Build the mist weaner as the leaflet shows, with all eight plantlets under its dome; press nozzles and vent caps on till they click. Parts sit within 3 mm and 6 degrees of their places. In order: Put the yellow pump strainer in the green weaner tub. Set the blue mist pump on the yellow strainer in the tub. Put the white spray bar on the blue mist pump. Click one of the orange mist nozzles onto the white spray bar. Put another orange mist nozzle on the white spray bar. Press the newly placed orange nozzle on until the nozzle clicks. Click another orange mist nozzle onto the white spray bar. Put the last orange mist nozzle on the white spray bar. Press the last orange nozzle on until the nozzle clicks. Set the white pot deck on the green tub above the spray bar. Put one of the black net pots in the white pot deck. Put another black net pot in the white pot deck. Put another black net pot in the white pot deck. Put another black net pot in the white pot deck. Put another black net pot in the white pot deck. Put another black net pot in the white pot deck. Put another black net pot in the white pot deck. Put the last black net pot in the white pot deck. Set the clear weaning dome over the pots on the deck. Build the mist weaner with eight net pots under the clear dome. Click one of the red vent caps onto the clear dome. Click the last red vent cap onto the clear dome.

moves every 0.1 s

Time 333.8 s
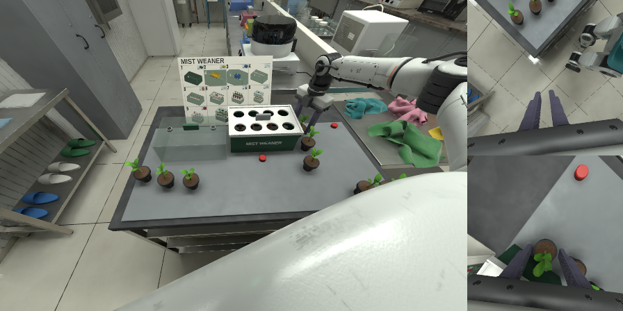C552 R578619383500600500553500415065e601534314 L394562253500600500582500442020e370528190 E477552

hold
R501500500500500500497
hold
R500500500500500500497
hold
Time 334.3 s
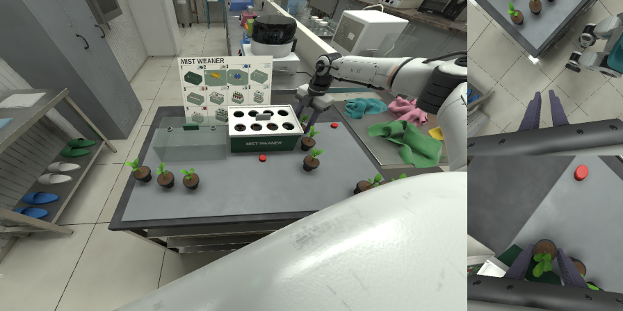C552 R578619383500600500553500415056e601534314 L394562253500600500582500442020e370528190 E477552

R500500500500500500497
hold
R500498500
R500486500
R500472500
R499458500
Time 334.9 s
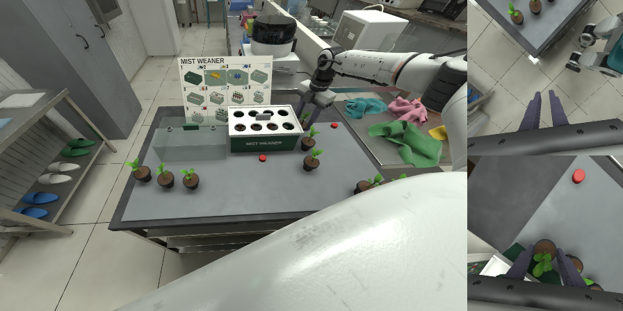C552 R578613383500600500553500415055e602532313 L394562253500600500582500442020e370528190 E477552

R498450500
R494447500500499500500
R489449501500497500500
R474461504500495500500
R459476507499492499500
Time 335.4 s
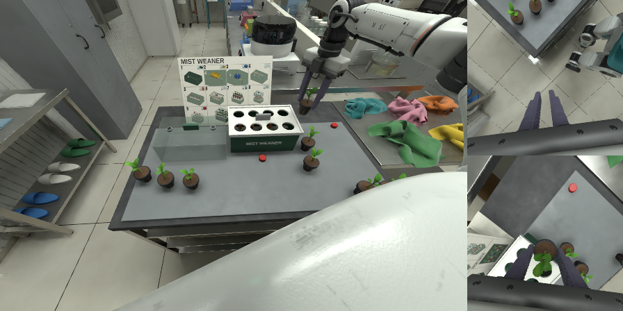C551 R572587384499600500557501418055e599523314 L394562253500600500582500442020e370528191 E477552

R451487508499490499500e465489516
R448492508500490500500
R448495508500490500500
R450500508500490500500
R467513505500494500500
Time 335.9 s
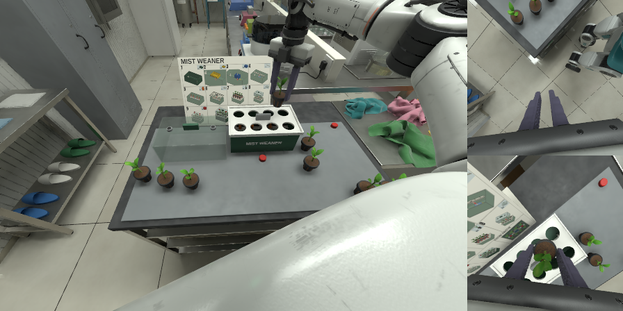C552 R544582389501600499571499430055e578520322 L394562253500600500582500442020e370528191 E477552

R486523502
R497517501
R499506501501499501500
hold
R501500500500500500500
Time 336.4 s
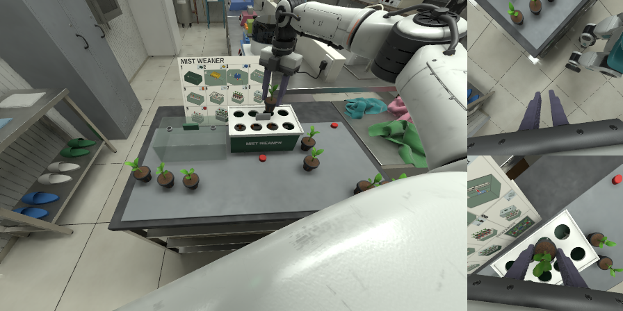C551 R541589389500600500573500432055e576523323 L394562253500600500582500442020e370528191 E477552

R501500500
hold
R500502500
R499512499
R499523499
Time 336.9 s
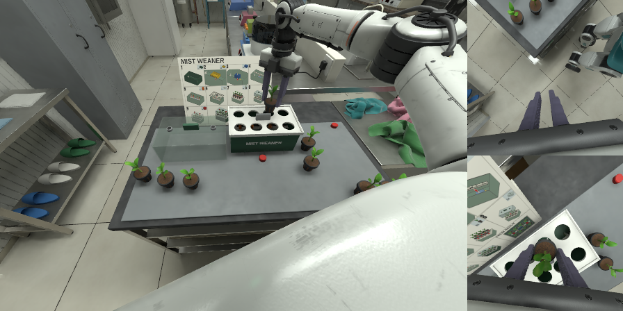C551 R540591389500600500573500432055e576524324 L394562253500600500582500442020e370528191 E477552

R500525500
R500520500
R500513500
R500509500500500500506
R500505500
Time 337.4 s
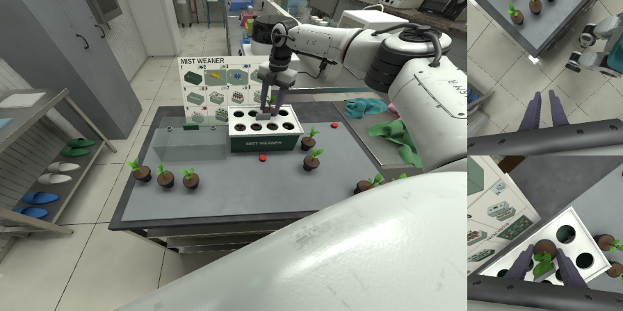C552 R540601389500600499573499432055e576528324 L394562253500600500582500442020e370528190 E477552

hold
hold
hold
hold
R500488500
R500474500
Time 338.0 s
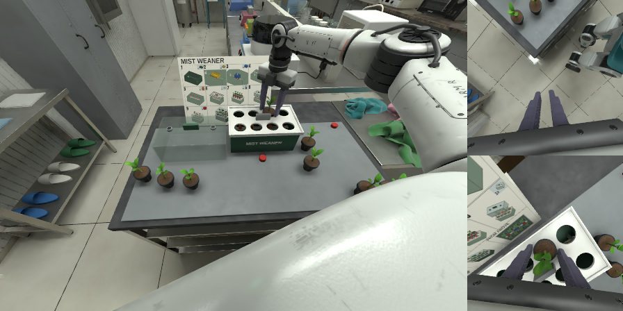C552 R540600389500600499573499432061e576527324 L394562253500600500582500442020e370528190 E477552

R500461499
R503455498500501500510
R513459492500502500500
R524469484500504500500
R533482478500506500500e540489484
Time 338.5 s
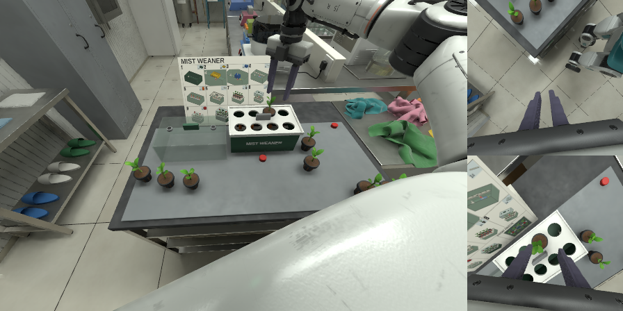C552 R546579385500600500571500429061e583519321 L394562253500600500582500442020e370528190 E477552

R539492474499507500500
R540504473499507500500
R538514474499507500500
R535523476499506500500
R533529478500506500500
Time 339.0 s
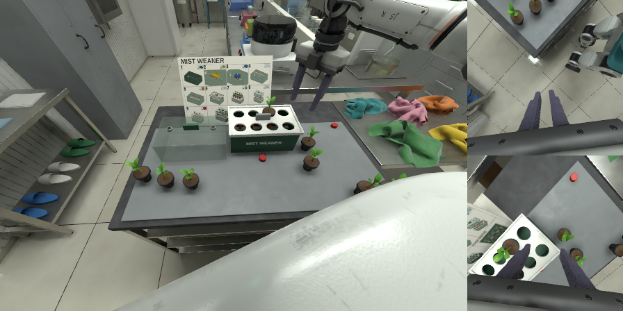C552 R566582371500600500561500421071e607521308 L394562253500600500582500442020e370528190 E477552

R532532479500506500500
R530532480499505500500
R524529485499504500500
R516523489500503500500
R508513494
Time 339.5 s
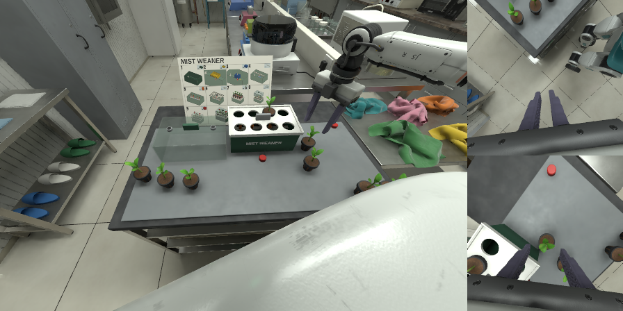C552 R580598362500600500554500416071e619529297 L394562253500600500582500442020e370528190 E477552

hold
hold
hold
hold
R499512500
R499526500
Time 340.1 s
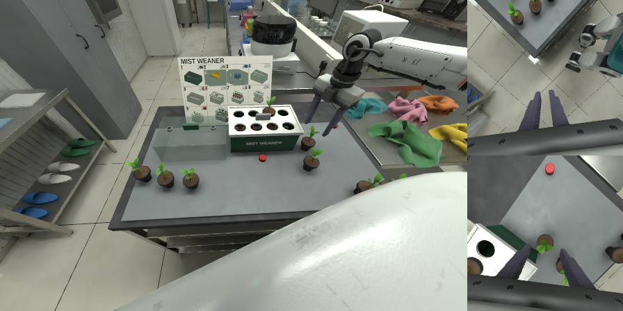C551 R581601361500600500553500416071e619530297 L394562253500600500582500442020e370528191 E477552

R499536500
R500538501500500500497
R500530500
R500519500
R500509500
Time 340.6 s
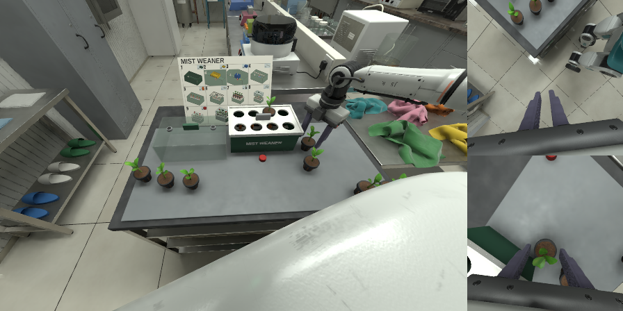C552 R581618361500600500554500416068e618533298 L394562253500600500582500442020e370528190 E477552

R500503500500500500497
hold
R500500500500500500497
hold
R500500500500500500497
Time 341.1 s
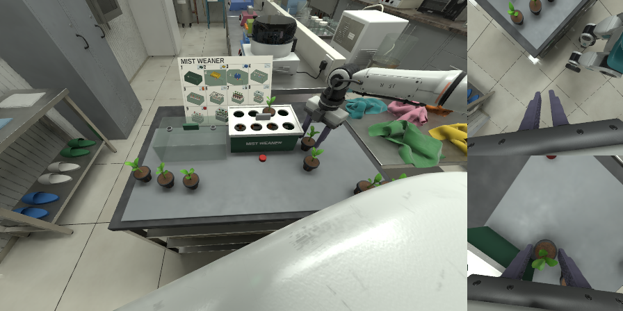C552 R581619361500600500554500416062e618533299 L394562253500600500582500442020e370528190 E477552

hold
R500500500500500500497
hold
R499500500500500500497
hold
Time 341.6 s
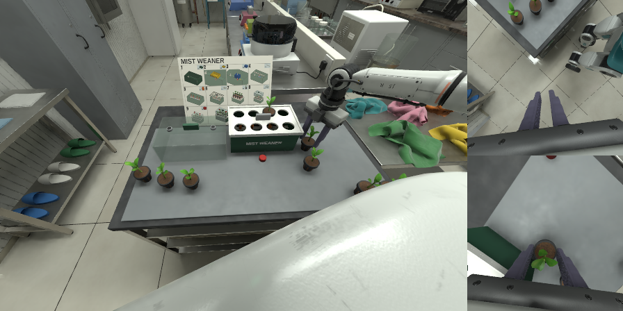C552 R580619361500600500553500415055e618533299 L394562253500600500582500442020e370528191 E477552

R500498500
R500487500e501495498
R500474500e501492498
R500462500
R499454500
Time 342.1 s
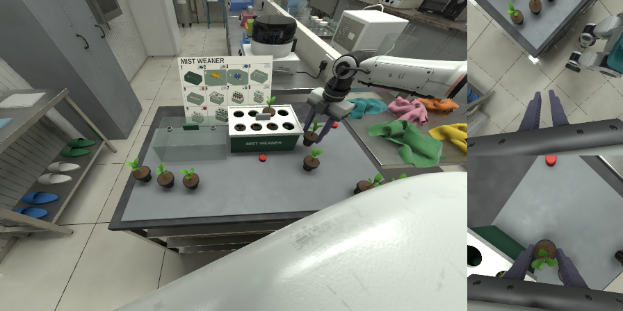C552 R580608361500600500554500416055e619530297 L394562253500600500582500442020e370528190 E477552

R496450500
R492452500499499500500
R480460502499497500500
R467471504500496500500
R457483505500495500500e477485521
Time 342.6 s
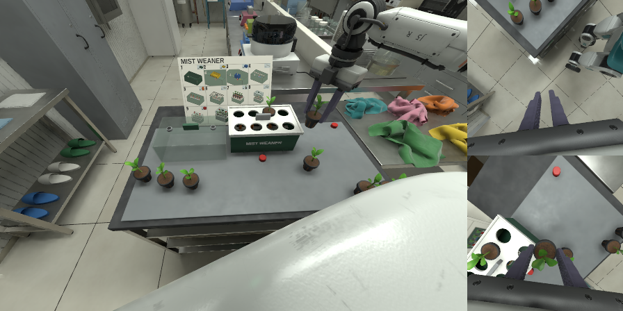C552 R571585362500600500557500418055e615525301 L394562253500600500582500442020e370528191 E477552

R452492505500494500500
R450495505500493500500
R450497505500493500500
R450497505500493500500
R450498505500493500500
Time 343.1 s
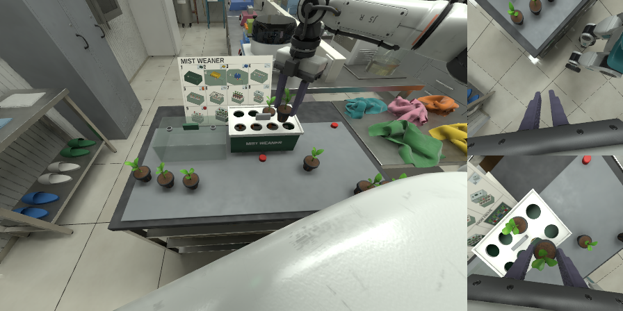C552 R544582365500600500567499425055e598519314 L394562253500600500582500442020e370528191 E477552

R451500505500494500500
R455504504501494501500e466495514
R471514503501496501500
R488520502
R498516500
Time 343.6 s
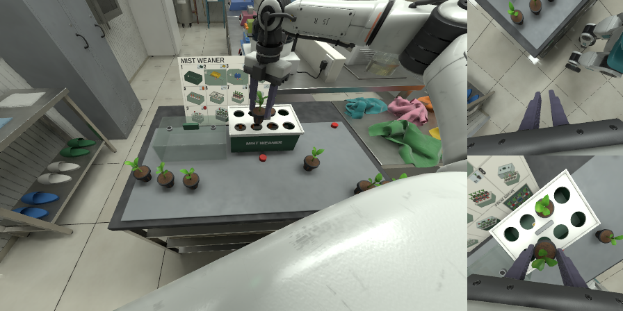C552 R526587368500600500573500431055e584519320 L394561253500600500582500442020e370528191 E477552

hold
hold
hold
hold
R499513500
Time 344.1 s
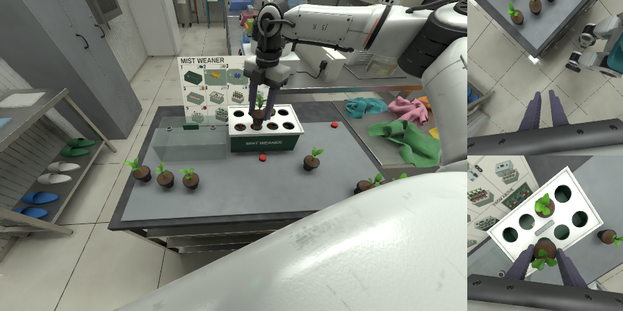C552 R525589368500600500573500431055e584519320 L394561253500600500582500442020e370528191 E477552

R498524500
R499525500
R500519500
R500514500
R500509500500499500506
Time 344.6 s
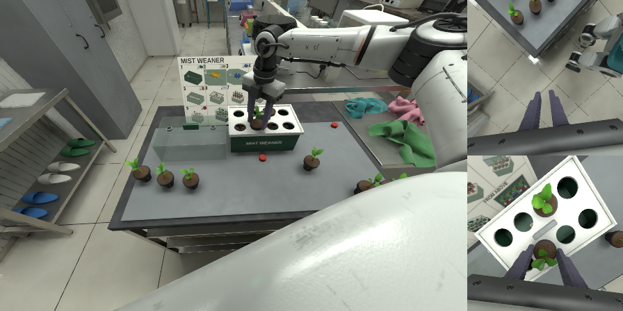C552 R525600367500600500573500431055e584524321 L394561253500600500582500442020e370528191 E477552

R500505500
hold
hold
hold
hold
R500486500
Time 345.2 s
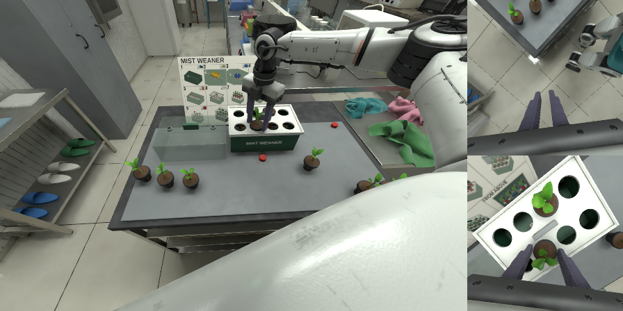C552 R525600367500600500573500432061e584524321 L394561253500600500582500442020e370528191 E477552

R500470500
R500456499
R505451497501501500511e504479495
R519460489501503499500e518481489
R534474480502505497500
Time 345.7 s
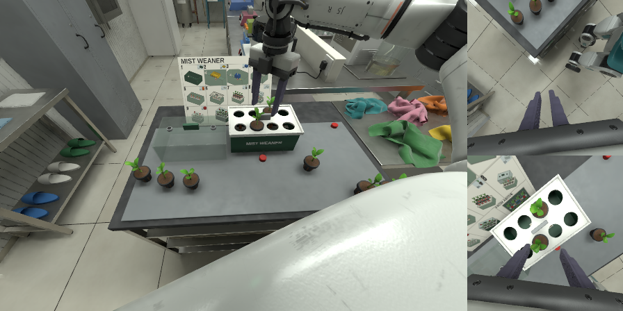C551 R531579364501600502571501430072e588516318 L394562253500600500582500442020e370528191 E477552

R543488474502506497500
R546498473503507497500
R545510473502507496500
R543520474502506496500
R542526475502506497500
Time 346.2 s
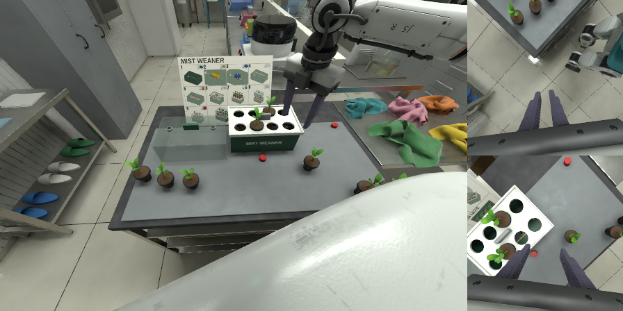C552 R555582349508599507562501422072e610520305 L394562253500600500582500442020e370528190 E477552

R542528475502506497500
R541528475501506496500
R539528476501505496500
R533525481501504497500
R524520486501504498500
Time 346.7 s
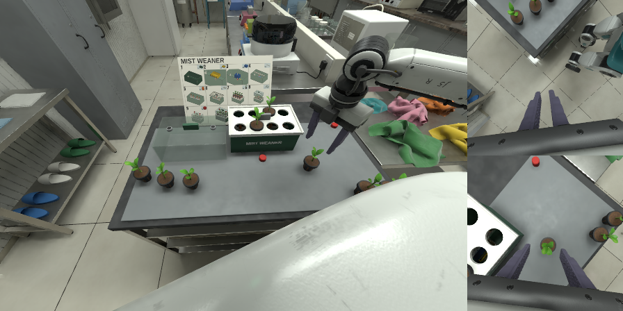C551 R575597337514599510554501416072e625531287 L394562253500600500582500442020e370528191 E477552

R512512492
R503504497
R500500500
hold
R500502501
R499512501
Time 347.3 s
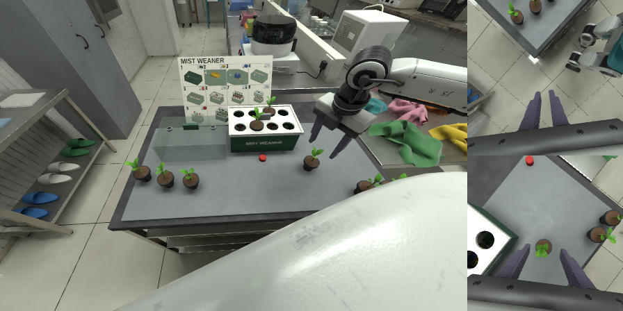C552 R577599335514599509553500415072e627533284 L394562253500600500582500442020e370528191 E477552

R498525501
R498535501
R499538500500500500497
R499530500500500500496
R499519500
